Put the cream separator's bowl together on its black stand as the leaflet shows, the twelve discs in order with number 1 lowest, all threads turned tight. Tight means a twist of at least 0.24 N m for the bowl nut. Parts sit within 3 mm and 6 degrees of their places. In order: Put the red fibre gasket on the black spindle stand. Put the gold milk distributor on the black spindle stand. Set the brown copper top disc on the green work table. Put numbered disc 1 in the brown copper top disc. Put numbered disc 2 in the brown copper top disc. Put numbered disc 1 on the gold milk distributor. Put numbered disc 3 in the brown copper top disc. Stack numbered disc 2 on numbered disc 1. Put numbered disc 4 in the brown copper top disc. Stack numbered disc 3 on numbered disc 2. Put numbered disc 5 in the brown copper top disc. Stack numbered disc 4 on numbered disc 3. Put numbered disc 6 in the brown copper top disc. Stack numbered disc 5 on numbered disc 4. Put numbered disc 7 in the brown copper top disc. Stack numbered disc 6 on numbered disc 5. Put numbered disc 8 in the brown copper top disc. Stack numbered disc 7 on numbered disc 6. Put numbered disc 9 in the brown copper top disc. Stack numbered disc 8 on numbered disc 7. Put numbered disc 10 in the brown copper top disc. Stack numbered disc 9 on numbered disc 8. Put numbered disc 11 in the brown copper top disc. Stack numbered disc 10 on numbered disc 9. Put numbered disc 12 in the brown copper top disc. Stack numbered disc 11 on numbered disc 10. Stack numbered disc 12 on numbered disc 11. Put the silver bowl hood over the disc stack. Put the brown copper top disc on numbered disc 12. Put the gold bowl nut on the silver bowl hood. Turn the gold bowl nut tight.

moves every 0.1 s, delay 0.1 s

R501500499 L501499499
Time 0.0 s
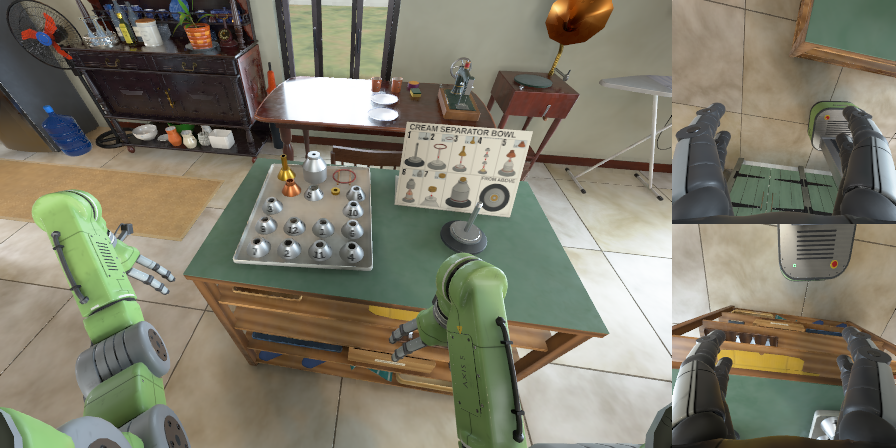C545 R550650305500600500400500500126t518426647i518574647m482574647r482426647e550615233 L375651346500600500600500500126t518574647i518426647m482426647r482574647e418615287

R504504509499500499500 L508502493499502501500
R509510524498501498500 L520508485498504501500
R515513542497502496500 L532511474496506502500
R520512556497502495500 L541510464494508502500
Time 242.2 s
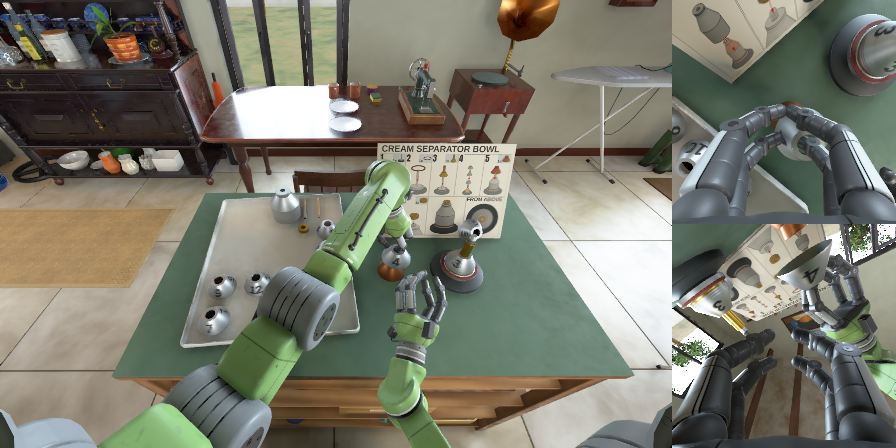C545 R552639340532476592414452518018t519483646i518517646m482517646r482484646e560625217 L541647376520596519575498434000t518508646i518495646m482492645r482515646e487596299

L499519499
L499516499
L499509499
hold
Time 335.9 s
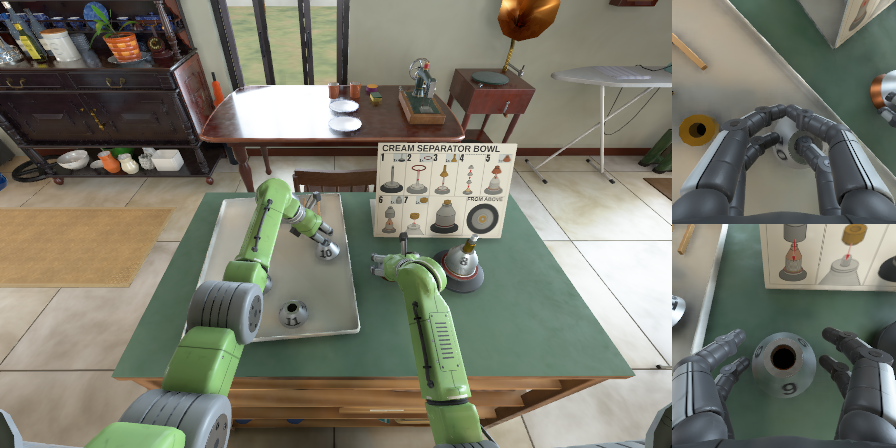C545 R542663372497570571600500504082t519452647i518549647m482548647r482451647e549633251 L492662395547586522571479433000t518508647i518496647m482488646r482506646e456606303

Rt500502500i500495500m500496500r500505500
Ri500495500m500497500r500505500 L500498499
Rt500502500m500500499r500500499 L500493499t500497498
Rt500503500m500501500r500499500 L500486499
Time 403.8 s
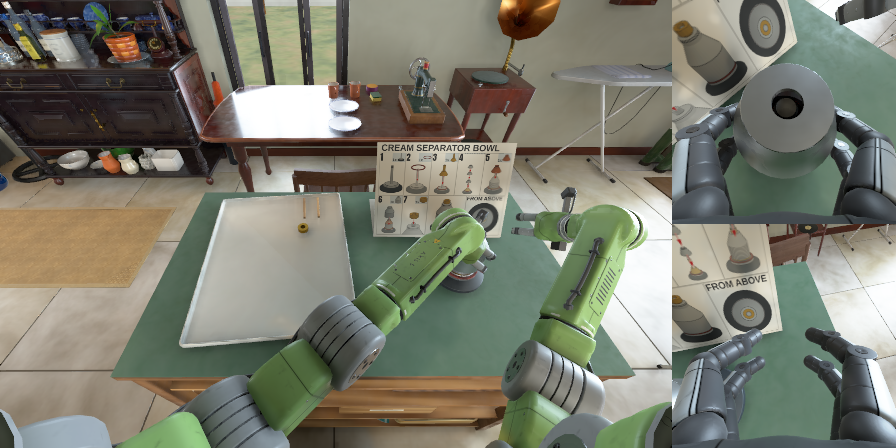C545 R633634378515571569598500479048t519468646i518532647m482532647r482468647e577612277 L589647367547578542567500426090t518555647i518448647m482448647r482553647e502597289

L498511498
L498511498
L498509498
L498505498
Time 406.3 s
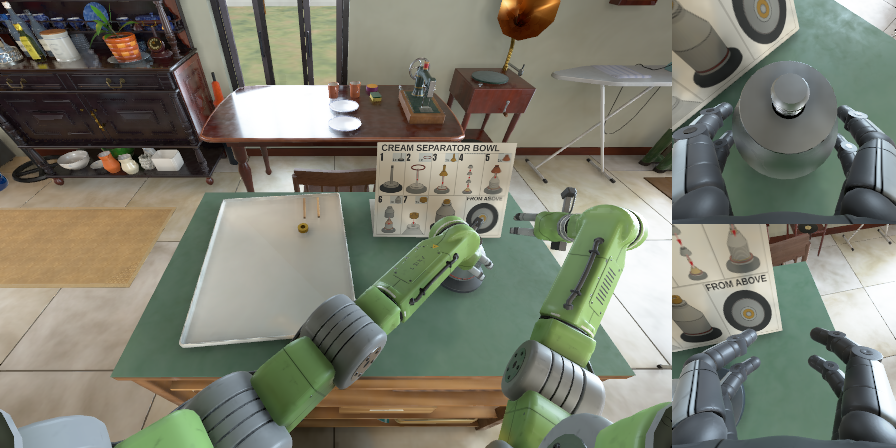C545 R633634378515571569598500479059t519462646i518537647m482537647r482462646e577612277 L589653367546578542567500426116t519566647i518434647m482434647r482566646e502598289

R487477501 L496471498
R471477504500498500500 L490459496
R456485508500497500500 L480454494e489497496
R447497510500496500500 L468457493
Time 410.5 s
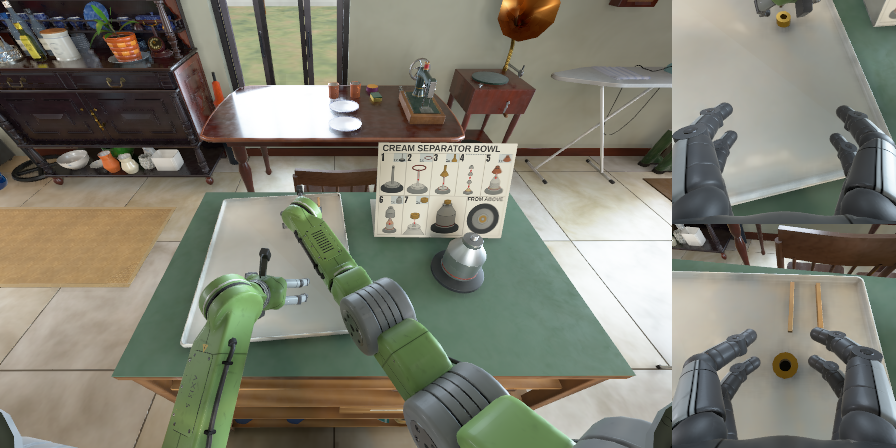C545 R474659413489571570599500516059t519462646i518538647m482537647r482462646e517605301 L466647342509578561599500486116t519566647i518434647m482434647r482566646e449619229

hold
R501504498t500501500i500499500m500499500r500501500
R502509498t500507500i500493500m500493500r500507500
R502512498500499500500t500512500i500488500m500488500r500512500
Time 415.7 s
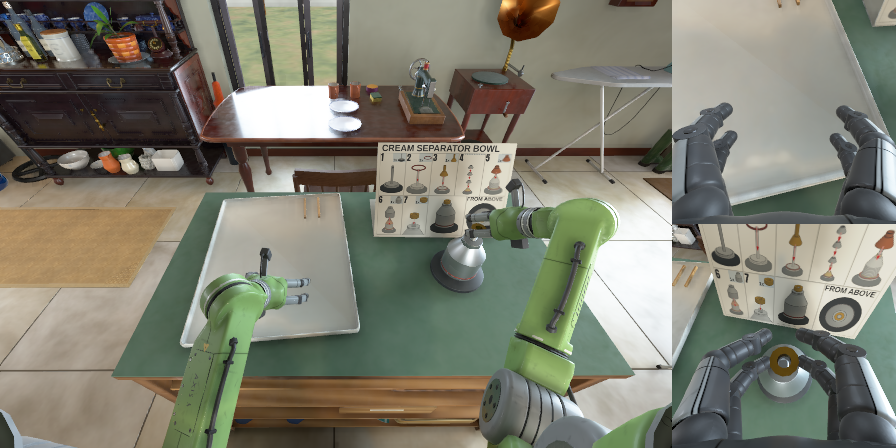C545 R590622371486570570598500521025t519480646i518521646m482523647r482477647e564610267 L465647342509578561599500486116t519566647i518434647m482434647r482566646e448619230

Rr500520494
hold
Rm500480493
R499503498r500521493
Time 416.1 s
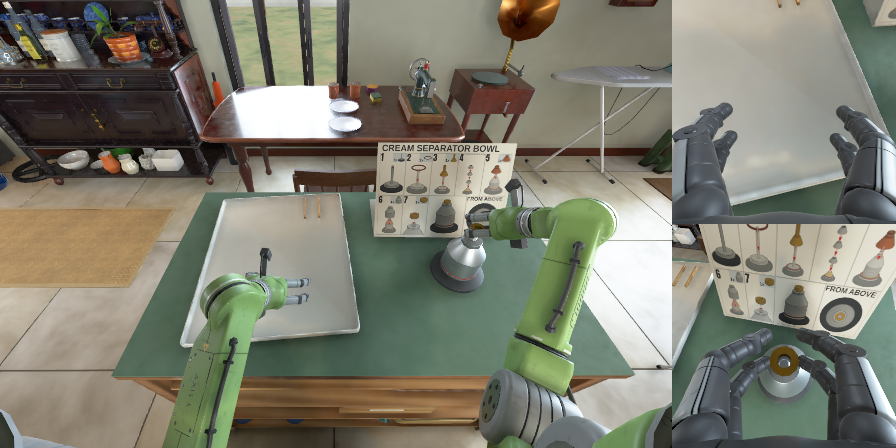C545 R590622371486570570598500521025t519480646i518521646m482523647r482477647e564610267 L465647342509578561599500486116t519566647i518434647m482434647r482566646e448619230

R499506497
R500509497
R500509498m500479493r500521492
Rr500522492
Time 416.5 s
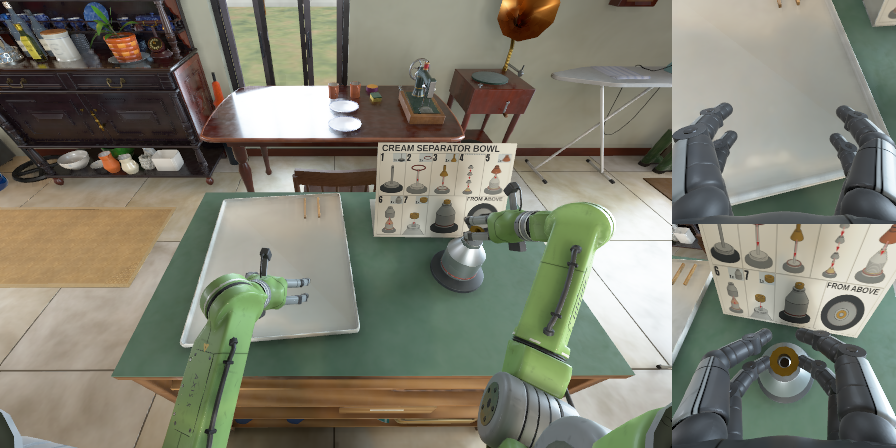C545 R590625370486570570598500521025t519480646i518521646m482523647r482477647e563612266 L465647342509578561599500486116t519566647i518434647m482434647r482566646e448619230

hold
Rm500478492
Rr500522491
Rt500497500i500503500m500481492r500520492
Rt500491500i500509500m500487494r500514493
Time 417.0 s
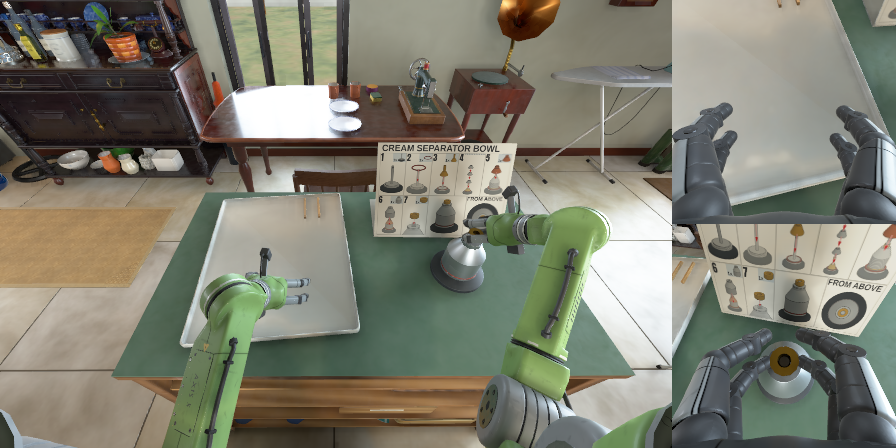C545 R590626370486570570598500521027t519479646i518521646m482523647r482477647e563612266 L465647342509578561599500486116t519566647i518434647m482434647r482566646e448619230

Rt500488500i500512500m500492495r500508494
Rm500494495r500506495
Rt500495500m500496496r500504496
Rm500497498r500502498
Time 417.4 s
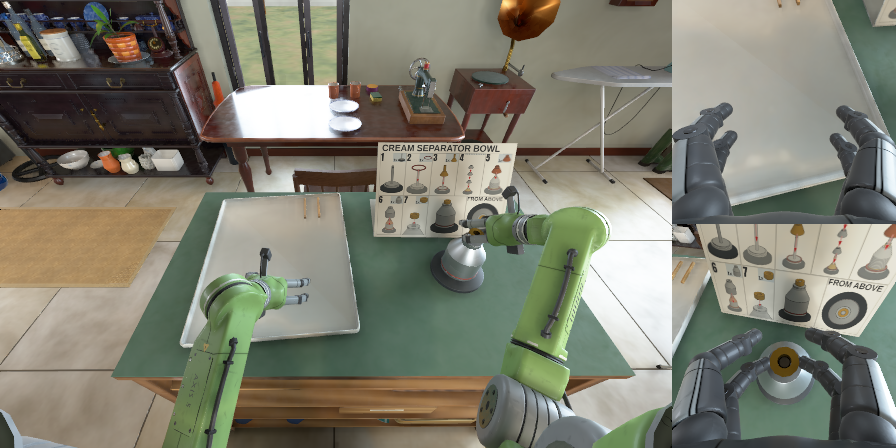C545 R590626370485570570598500521050t519467647i518533646m482524644r482477644e563612265 L465647342509578561599500486116t519566647i518434647m482434647r482566646e448619229

Rm500499499r500501499
Rm500501500r500499500
Rm500502501r500497501
R499500499m500503501r500496501
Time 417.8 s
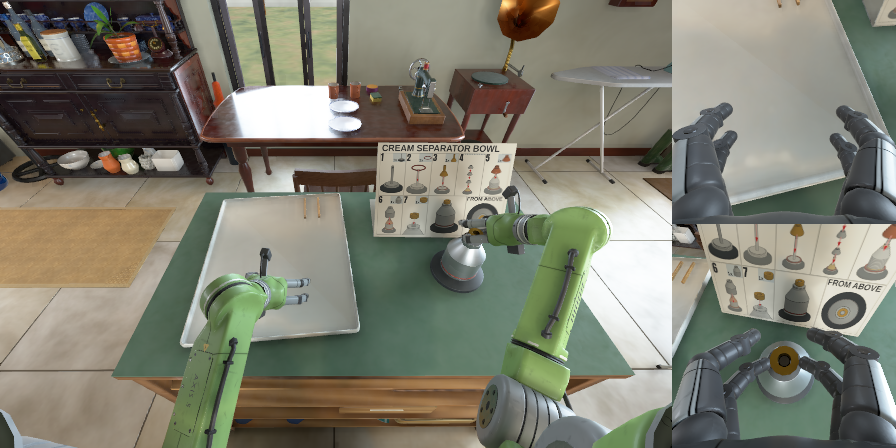C545 R590626370486570570598500521051t519467647i518533646m482525644r482475644e563612266 L465647342509578561599500486116t519566647i518434647m482434647r482566646e448619230

R499499499m500506502r500493502
R499494499m500507502r500493502
R500487499
R500483499
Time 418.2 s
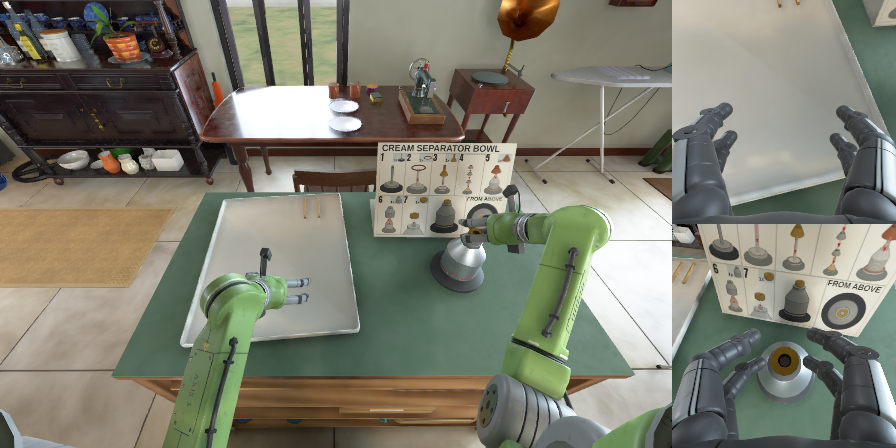C545 R590624370486570570598500521051t519467647i518533646m482532646r482468646e563611266 L465647342509578561599500486116t519566647i518434647m482434647r482566646e448619230

R500484499
R499490499
hold
hold
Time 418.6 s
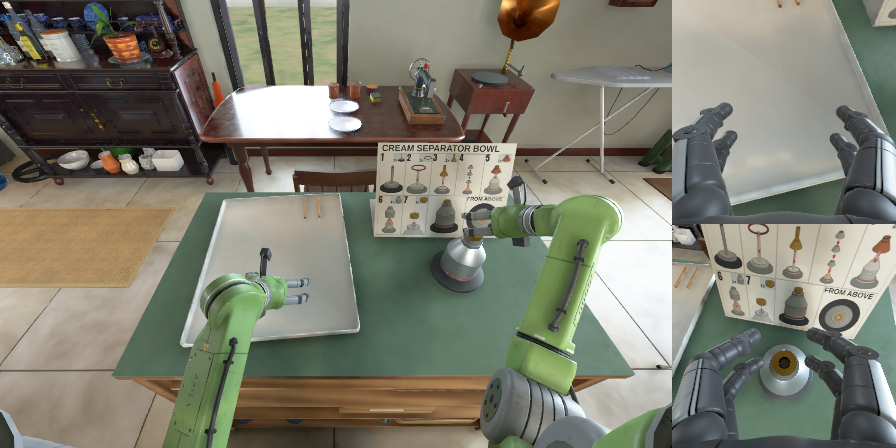C545 R590620371486570569598500520051t519467647i518533646m482533647r482467646e564609267 L466647342509578561599500486116t519566647i518434647m482434647r482566646e448619230

hold
R500498498
R500494498 L500495499
R499486499e503500506 L500486499e500489501
R499484499e503498506 L500484499e500487501
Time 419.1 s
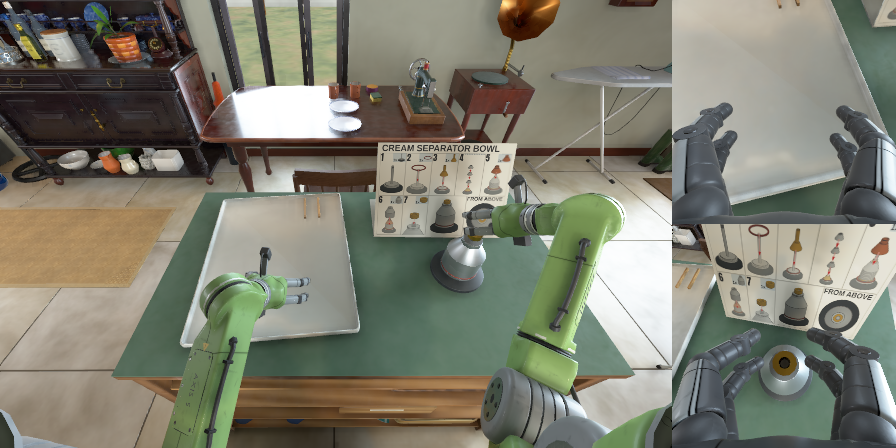C545 R590618370486570570598500521051t519467647i518533646m482533647r482467646e564609268 L466645342509578561599500486116t519566647i518434647m482434647r482566646e449617230

R500487499e502495504 L499488499e500490501
R500493499e500494501 L499493499e500494500
R499494499e500494500 L499494499e500494500
R499493499e500494500 L500493499e500494500
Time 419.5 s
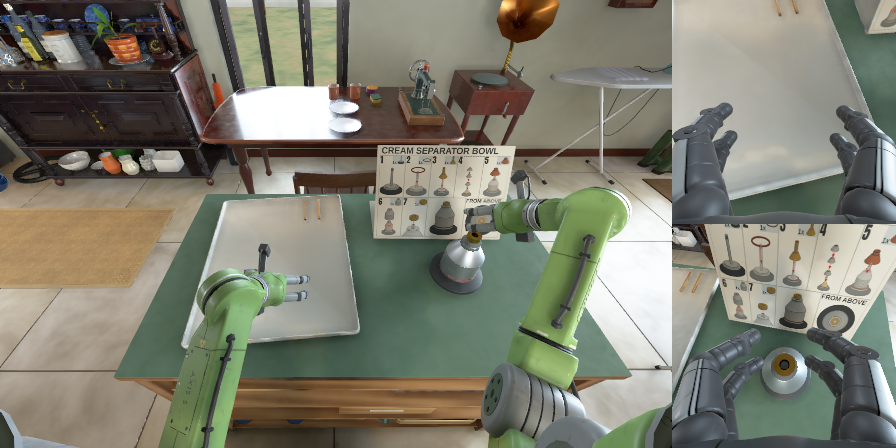C545 R590617370486570570598500521051t519467647i518533646m482533647r482467646e565610269 L465644342509578561599500486116t519566647i518434647m482434647r482566646e448616230

R499493499e500494500 L500493499e500494501
R500493499e500494500 L499494499e500494500
R500494499e500494500 L499494499e500494500
R500493499e500494500 L500494499e500494500
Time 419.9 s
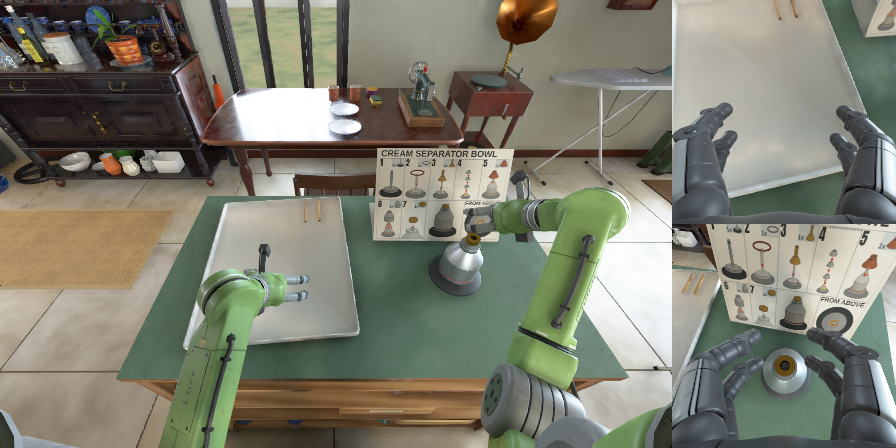C545 R590617370486570570598500521051t519467647i518533646m482533647r482467646e565610269 L465644342509578561599500486116t519566647i518434647m482434647r482566646e448616230

R499493499e500494500 L500493499e500494501
R499493499e500494500 L499494499e500494500
R499494499e500494500 L499494499e500494500
R499493499e500494500 L500493499e500494500
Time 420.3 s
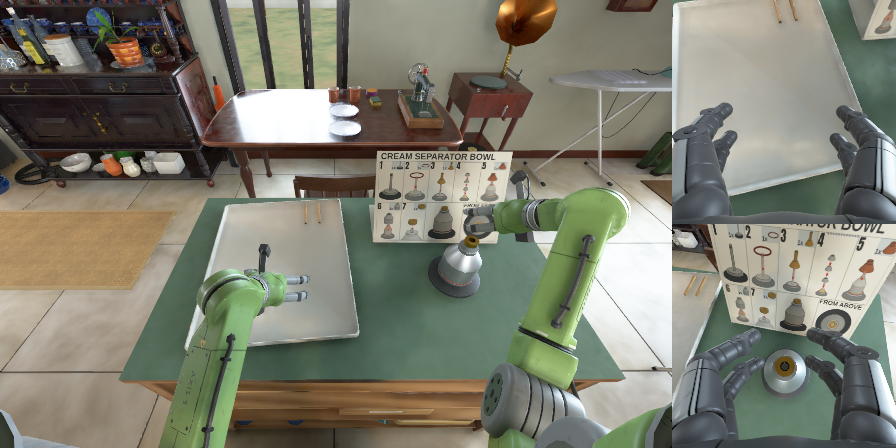C545 R590617371486570569598500521051t519467647i518533646m482533647r482467646e565610269 L466644342509578561599500486116t519566647i518434647m482434647r482566646e448617230

R499493498e500494500 L500493499e500494500
Re500495500 Le500495500
R500498499e499497499 Le500496499
Re499498500 Le499497499
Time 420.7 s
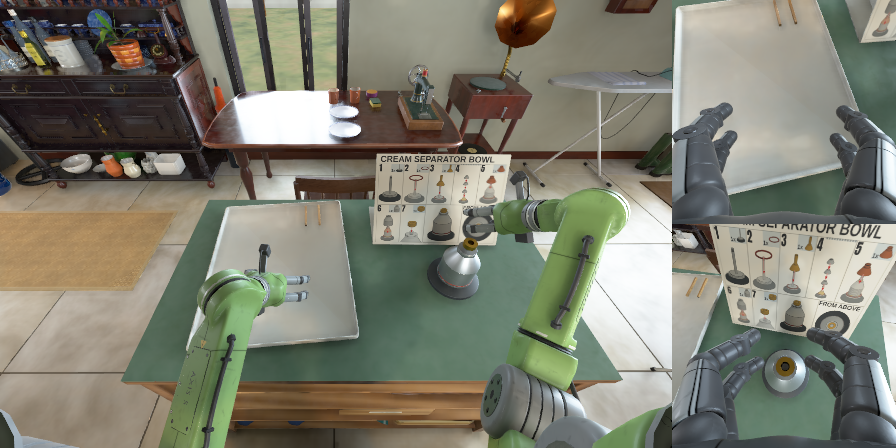C545 R590617370486570570598500520051t519467647i518533646m482533647r482467646e565610268 L466645342509578561599500486116t519566647i518434647m482434647r482566646e448617230

hold
hold
R499501499497501500500m500499500
R499503498493503500500t500504499i500494499m500493499r500506499e501496507
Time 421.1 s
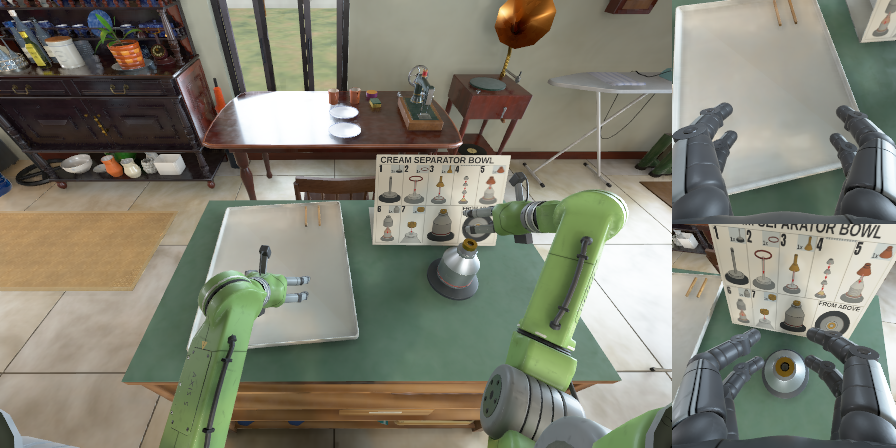C545 R590618370486571569598500520051t519467647i518533646m482533647r482467646e565610269 L466645342509578561599500486116t519566647i518434647m482434647r482566646e448616230

R499506499489505500500t500502500i500498500m500498500r500502500e502495513
R500508499485507499500t500504499i500494499m500494499r500506499e503494517
R499509499483508499500t500500501i500501501m500502501r500499501e503491521
R500509499483508499500e502489522
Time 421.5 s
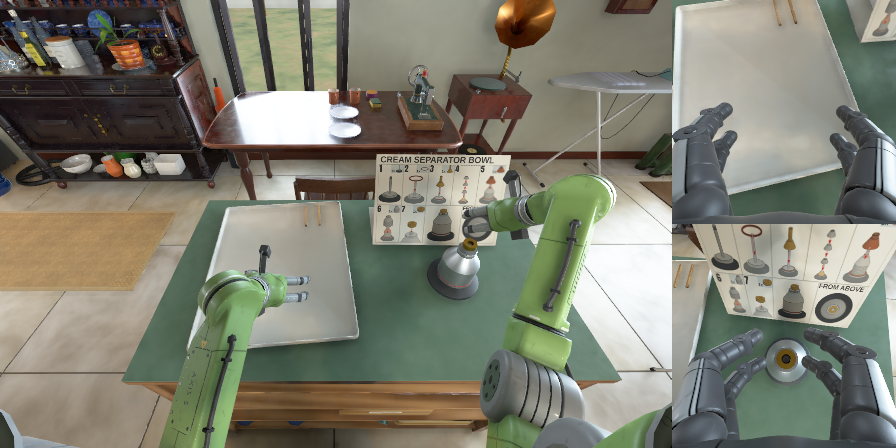C545 R590621370492583555599503511043t519470646i518529646m482528646r482471646e565607275 L466645342509578561599500486116t519566647i518434647m482434647r482566646e448616230

R499510499483508500500
R499509499483508500500m500501500
R500509498483508499500
R500509498483508499500
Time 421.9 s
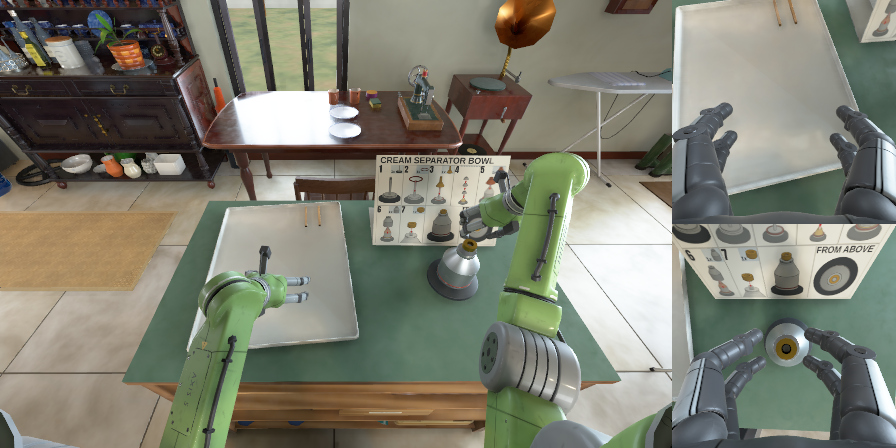C545 R590627369497594534600504499046t519469647i518531647m482531647r482469647e566600284 L466646342509578562599500486116t519566647i518434647m482434647r482566646e448616230

R499510499482508499500
R499510500483508500500
R499509500484508500500
R499508499486507499500
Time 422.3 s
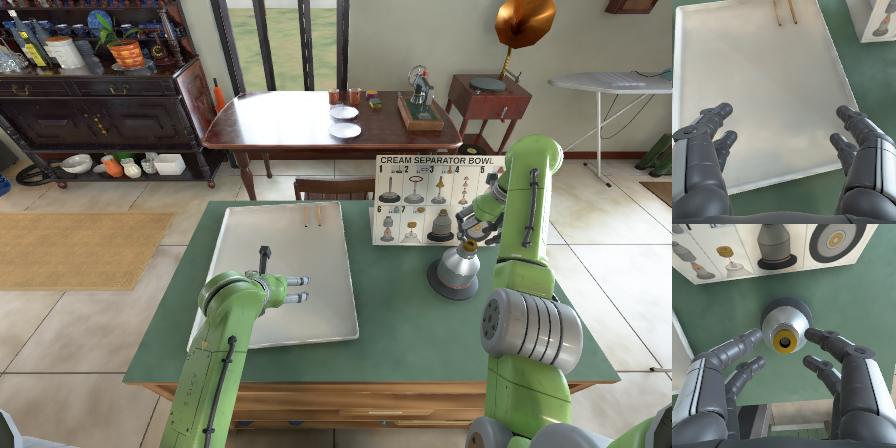C545 R590632369499600510599502487046t519469647i518531647m482531647r482469647e567591293 L466646342509578561599500486116t519566647i518434647m482434647r482566646e448616229

R500511498490505499500
R500516498495502500500
R499517498
R499514498
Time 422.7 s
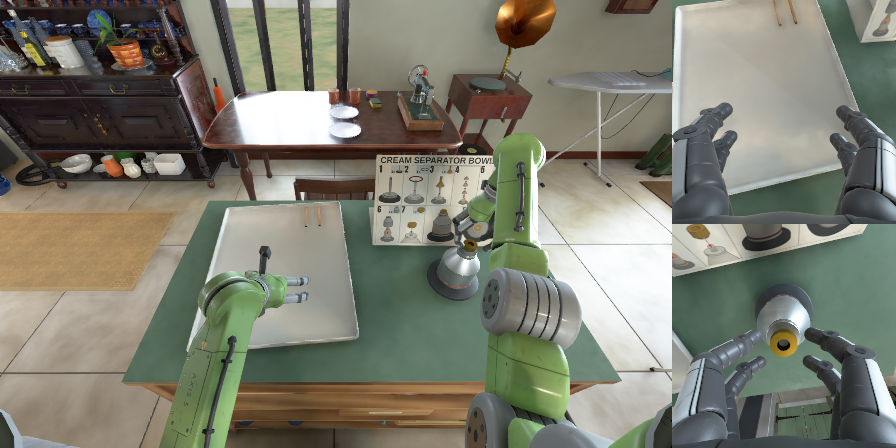C545 R590638368500600500598500482046t519469647i518531647m482531647r482469647e567590296 L466646342509578561599500486116t519566647i518434647m482434647r482566646e448616229

R499508499
hold
hold
hold
hold
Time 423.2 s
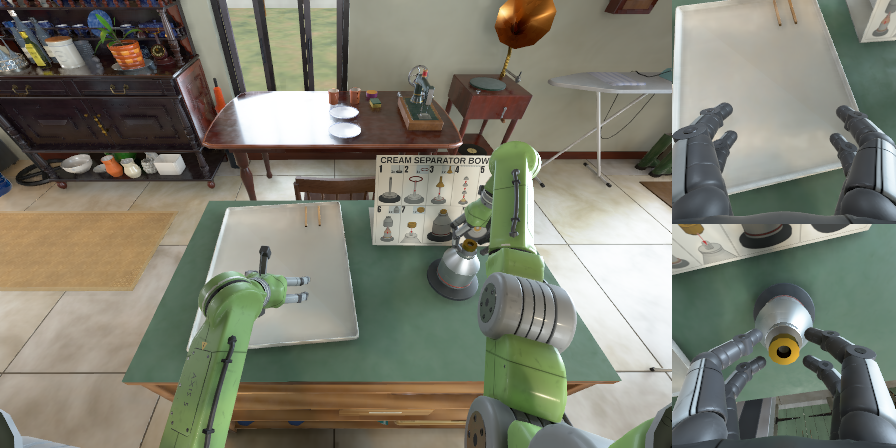C545 R590640368500600500598500482046t519469647i518531647m482531647r482469647e567592296 L466646342509578561599500486116t519566647i518434647m482434647r482566646e448616229

R500499498500495499500
R500499498500486500500
R499499499500469500500e501508503 Le500499501
R499499499500453500500
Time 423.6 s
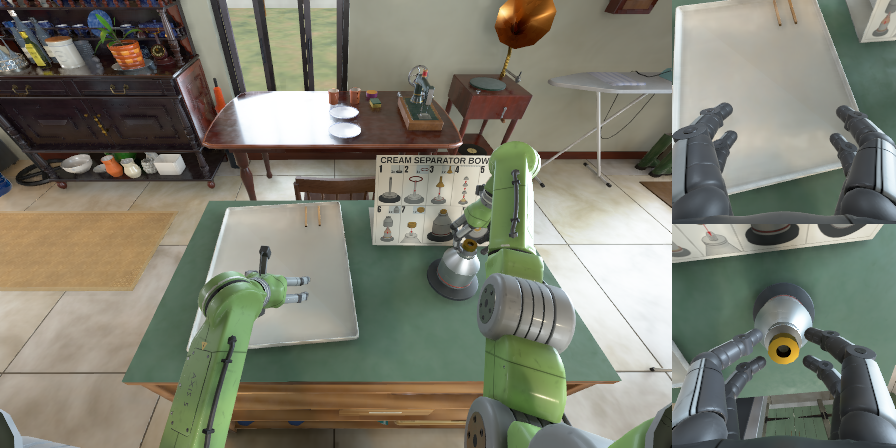C545 R590639368500600500600500503046t519469647i518531647m482531647r482469647e567593296 L466645342509578561599500486116t519566647i518434647m482434647r482566646e448616229

R499499499500444500500
R500499499500443500500
R500499499500443500500
R499499499500443500500
